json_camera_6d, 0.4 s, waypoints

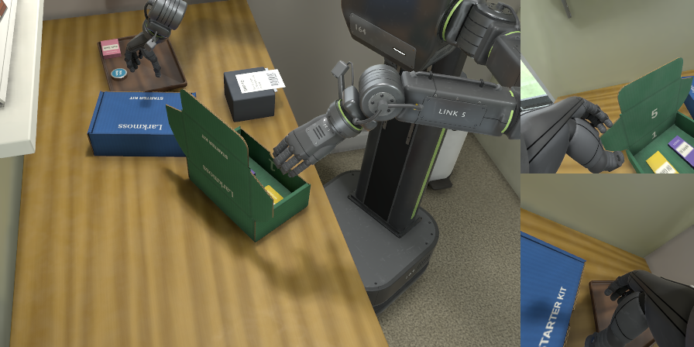R -286 -257 1363, 6 69 72, -90 -27 34, 60, tips 12 3 105, 18 76 105, 3 76 105, -10 77 102, -23 75 92. L 56 -37 971, -24 34 91, 84 -40 37, 36, tips 12 -15 104, 18 -64 105, 4 -64 105, -10 -64 102, -23 -66 92. Base. Camera 958, 1 -67 -74
{"right": {"position": [-0.286, -0.257, 1.363], "rotation": [-0.429, 0.667, -0.609, -0.901, -0.269, 0.340], "gripper": 0.060, "thumb": [0.012, 0.003, 0.105], "index": [0.018, 0.076, 0.105], "middle": [0.003, 0.076, 0.105], "ring": [-0.010, 0.077, 0.102], "little": [-0.023, 0.075, 0.092]}, "left": {"position": [0.056, -0.037, 0.971], "rotation": [-0.490, -0.851, 0.191, 0.838, -0.398, 0.373], "gripper": 0.036, "thumb": [0.012, -0.015, 0.104], "index": [0.018, -0.064, 0.105], "middle": [0.004, -0.064, 0.105], "ring": [-0.010, -0.064, 0.102], "little": [-0.023, -0.066, 0.092]}, "base": [0.000, 0.000, 0.000]}

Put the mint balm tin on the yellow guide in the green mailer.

{"right": {"position": [-0.375, -0.318, 1.442], "rotation": [-0.786, 0.450, -0.424, -0.618, -0.583, 0.528], "gripper": 0.061, "thumb": [0.013, 0.003, 0.105], "index": [0.018, 0.076, 0.105], "middle": [0.003, 0.075, 0.105], "ring": [-0.011, 0.076, 0.102], "little": [-0.023, 0.078, 0.091]}, "left": {"position": [0.056, -0.037, 0.971], "rotation": [-0.490, -0.851, 0.192, 0.838, -0.398, 0.373], "gripper": 0.036, "thumb": [0.012, -0.015, 0.104], "index": [0.018, -0.064, 0.105], "middle": [0.004, -0.064, 0.105], "ring": [-0.010, -0.064, 0.102], "little": [-0.023, -0.066, 0.092]}, "base": [0.000, 0.000, 0.000]}
